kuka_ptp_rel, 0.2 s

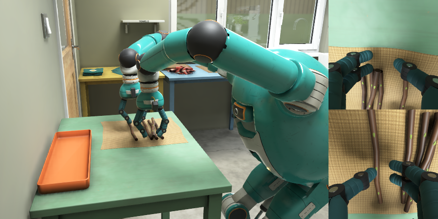R joints 132 64 -93 99 -72 83 58, 524 -146 848, -5 -1 -100, -100 -6 5, 18, tips 0 -18 145, 12 17 146, -12 17 146. L joints 145 42 -104 96 -62 71 75, 478 -4 847, -4 0 -100, 100 1 -4, 31, tips 0 24 145, 12 -24 147, -12 -23 146. Torso joints 324. Base. Camera 623 912 1220, -19 -93 -30, -98 20 0

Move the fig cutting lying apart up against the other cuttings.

R: PTP_REL {A1 -2.28, A2 -1.92, A3 -0.56, A4 -1.92, A5 -1.69, A6 -1.76, A7 -0.82}
R: GRIP(19.1)
L: PTP_REL {A1 -1.53, A2 -0.69, A3 -0.49, A4 -1.58, A5 -0.92, A6 -0.66, A7 -1.03}
